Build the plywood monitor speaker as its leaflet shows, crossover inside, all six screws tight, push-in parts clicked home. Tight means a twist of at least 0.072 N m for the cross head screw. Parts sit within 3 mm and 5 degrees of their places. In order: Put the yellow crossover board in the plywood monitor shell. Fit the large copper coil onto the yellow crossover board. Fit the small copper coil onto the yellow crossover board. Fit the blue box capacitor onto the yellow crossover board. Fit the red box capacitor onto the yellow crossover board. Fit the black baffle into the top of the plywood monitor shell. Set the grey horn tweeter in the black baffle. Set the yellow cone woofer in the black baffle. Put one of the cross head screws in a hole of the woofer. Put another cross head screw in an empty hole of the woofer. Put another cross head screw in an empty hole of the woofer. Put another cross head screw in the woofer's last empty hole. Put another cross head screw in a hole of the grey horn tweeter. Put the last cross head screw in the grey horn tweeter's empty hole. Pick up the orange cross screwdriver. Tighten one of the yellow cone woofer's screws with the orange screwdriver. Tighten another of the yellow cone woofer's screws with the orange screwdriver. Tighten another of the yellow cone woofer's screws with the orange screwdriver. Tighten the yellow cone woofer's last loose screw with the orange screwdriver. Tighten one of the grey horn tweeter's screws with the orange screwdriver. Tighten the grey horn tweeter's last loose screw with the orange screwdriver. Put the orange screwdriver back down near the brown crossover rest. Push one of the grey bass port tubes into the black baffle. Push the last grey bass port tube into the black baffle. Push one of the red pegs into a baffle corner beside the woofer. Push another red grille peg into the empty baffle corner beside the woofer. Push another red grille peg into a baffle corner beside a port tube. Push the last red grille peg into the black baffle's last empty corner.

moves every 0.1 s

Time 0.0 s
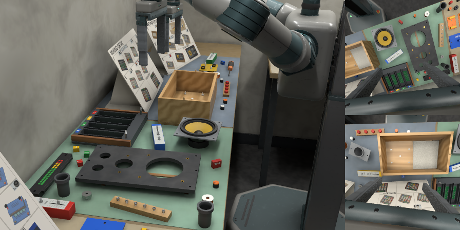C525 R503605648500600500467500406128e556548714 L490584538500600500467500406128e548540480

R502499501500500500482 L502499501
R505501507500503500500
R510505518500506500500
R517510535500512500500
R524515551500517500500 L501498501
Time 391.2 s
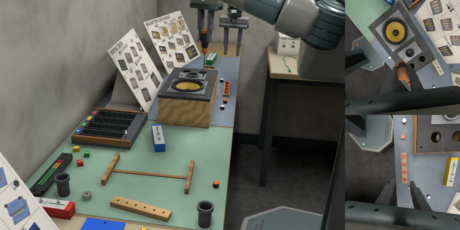C525 R573623689500600500406500534046e645542731 L537595640501600501427500568029e517520557

L499501498500568501500
L499501498500568501500e497515503
L499501498500568501500
L499501498500567501500
L499501498500564501500e498513503
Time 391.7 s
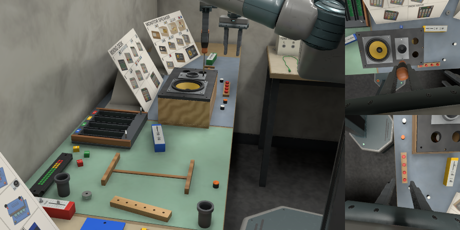C525 R573623689500600500406500534046e645542731 L537595640501600500509500600029e515527557

L500501498500545501500
L500501498500524501500
hold
hold
hold
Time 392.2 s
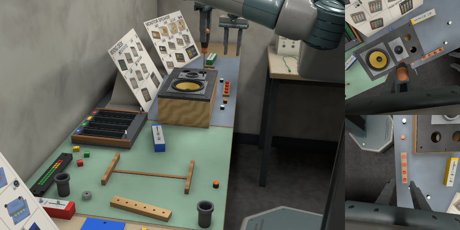C525 R573623689500600500406500534046e645542731 L537595640501600500547499588029e514528558

L499489498
L499480498500497501500
L500478498500478501500
L502487498500457501500e505485501
L501494498500441500500e505485501
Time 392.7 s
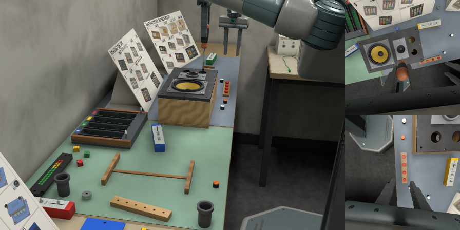C525 R573623689500600500406500534046e645542731 L537590640500600500517500598029e515524557

L501498498500435500500e505485500
L500499498500433500500
L501499498500433500500e506485501
L501499498500433500500
L501498499500433500500e507484501
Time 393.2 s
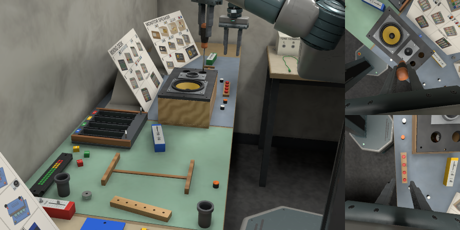C525 R573623689500600500406500534046e645542731 L537590640500600500427500568029e518517557

L501498499500433500500
L500498499500433500500e508484502
L500499499500433500500
L501499498500433500500e510481502
L501499498501433500500
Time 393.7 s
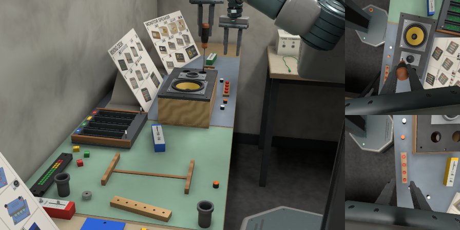C525 R573623689500600500406500534046e645542731 L537590640500600499403500474029e521510557

L501498498501433500500e512479502
L501498498500433500500
L501498499500433500500e516479505
L501499499500433500500
L500499499500433500500e518478505
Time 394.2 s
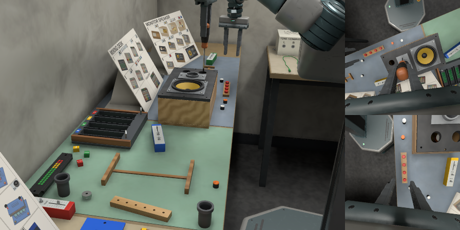C525 R573623689500600500406500534046e645542731 L537590640500600500461500408029e527500558

L500499498500433500500
L500498498500433500500
L501498498500433500500e521479507
L501498498500433500500
L501499499500433501500
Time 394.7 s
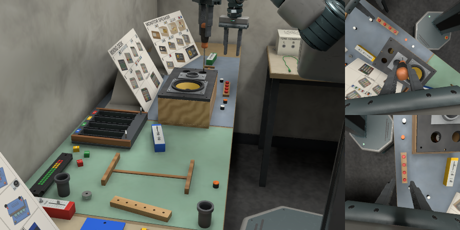C525 R573623689500600500406500534046e645542731 L537590640501600499565499424029e536490561

L501499499500437501500e526481510
L500499499501456501500
L500498498501477500500
hold
L500499498500498500500
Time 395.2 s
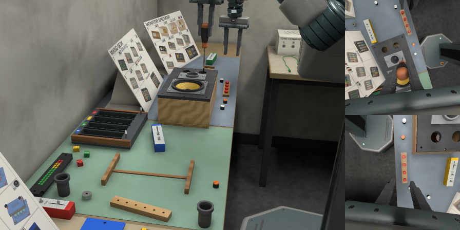C525 R573623689500600500406500534046e645542731 L537590640500600500593500464029e542485563

hold
L501499499
hold
hold
L502507499
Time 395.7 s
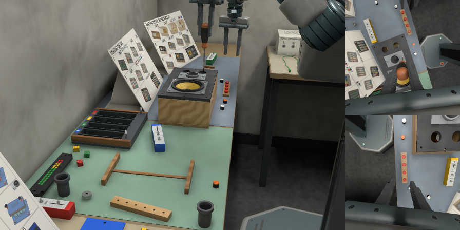C525 R573623689500600500406500534046e645542731 L537590640500600500593500464029e543485563

L502514499e493512506
L502517499e489516505
L501513499e488515503
L500507498e492510501
L501502497500503500500e494507500
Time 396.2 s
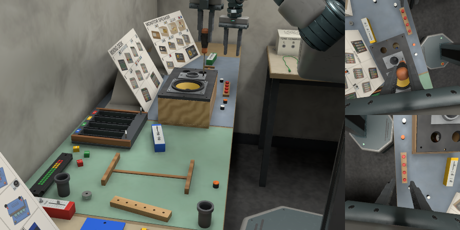C525 R573623689500600500406500534046e645542731 L537595640500600500593500464029e539489564

L501501497500522500500e489511498
L501501498500544500500
L500501498500560500500
L500501498500566499500e474527494
L500501498500567499500
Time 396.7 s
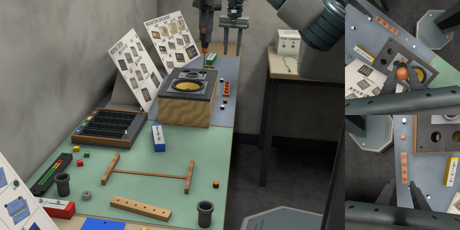C525 R573623689500600500406500534046e645542731 L537595640500600500548500412029e532495561

L500501498500568500500
L501501498500568500500e481527498
L500501498499568500500
L500501498499568500500
L500501498499568500500e485526499
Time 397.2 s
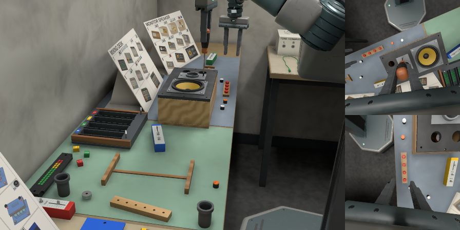C525 R573623689500600500406500534046e645542731 L538595640500600500460500408029e524505559

L500501497500568500500
L500501497500564500500e489521500
L500501497500546500500
L500501498499525500500
hold
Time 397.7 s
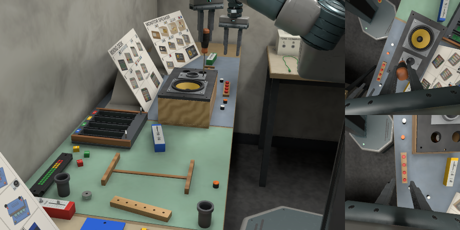C525 R573623689500600500406500534046e645542731 L537595640501600501407501463029e520512557

hold
hold
L501500497499499501500
R499498497 L500497497500496500500
R495493488498501501500 L499489493500495498500
R489487476495503502500 L496480486502494494500
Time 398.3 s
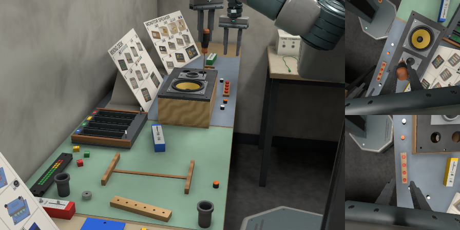C525 R572623688500600499406500534046e644541731 L537595640501600501408501461029e520512557

R481478460491506504500 L491476469506491486500
R474471447488508506500e478487497 L484480453511487477500e462517420
R469467439486510507500e475485496 L479487441515484471500e458529397
R467465436485510508500e474485496 L476491437518483469500e464540387
R467464435485510508500e472486495 L476493438519483470500
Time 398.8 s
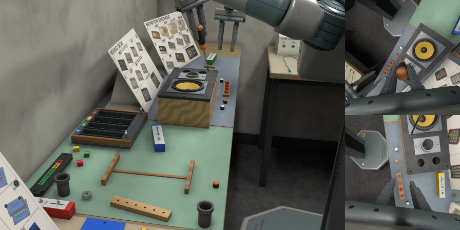C525 R563613670492599485410500543046e635536729 L532588624525595517419530449029e507518523

R467463434484510509500e471487494 L477494441520484472500
R466463433484511510500e469487493 L481495451518486477500
R465462433484511511500e467487491 L485496461514489483500
R464461433485511511500e463486489 L491497476509494489500
R464461434485511512500e462484487 L496498489504497495500
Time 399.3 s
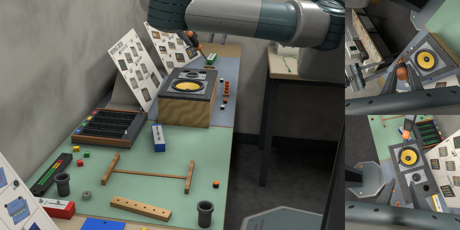C525 R547596638474590465419500559046e621529725 L523585601549572549449569449029e505538485

R465462436485510512500e462484485
R467463440486510512500 L500499500
R474469450489508510500
R480475461492506508500
R488485476495504505500
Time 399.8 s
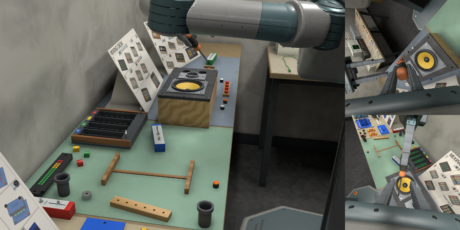C525 R535582614457578455428500569046e606522718 L523586601549571550450570449029e506539483

R495492488497502503500
L502499500
R501499499
hold
hold
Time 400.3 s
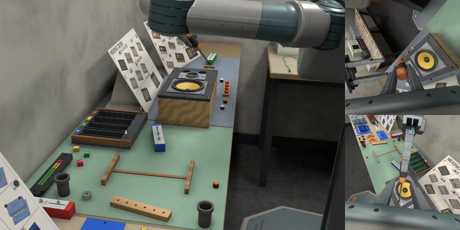C525 R533580611454576453429500570046e604522717 L523586601549571550450570449029e506539483

hold
hold
R501500501 L501499500
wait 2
L501499500
R501499499
hold
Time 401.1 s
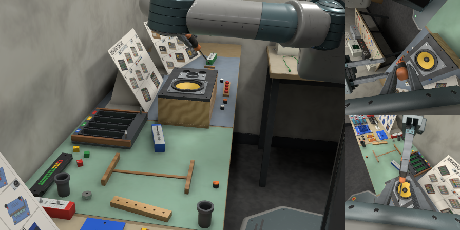C525 R533580612454576453429500570046e604522717 L523586601549571550450570449029e506539483

R499502497
R495510494
R490519489e480508493
R486525485e473511490
R485526485e473513490
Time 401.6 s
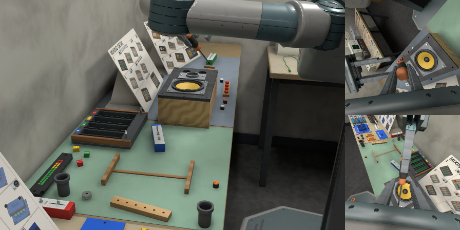C525 R530586609454576453429500570046e599525715 L523586601549571550450570449029e506539483

R488521487
R493515490
hold
R500502497
hold
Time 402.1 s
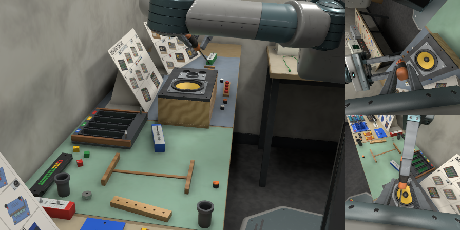C525 R527592605454576453429500570046e592528712 L523586601549571550450570449029e506539483

R501499499500500501460
R500499500500500501460
R501499500500500500460
hold
hold
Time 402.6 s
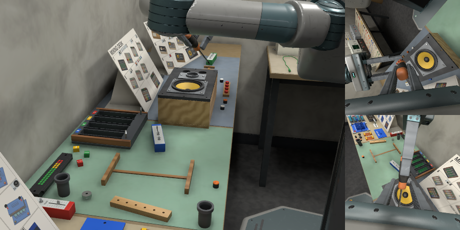C525 R526592605454575453429500570046e592528713 L523586601549571550450570449029e506539483

hold
R501499499500500500473
hold
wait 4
L502499500500500500527
hold
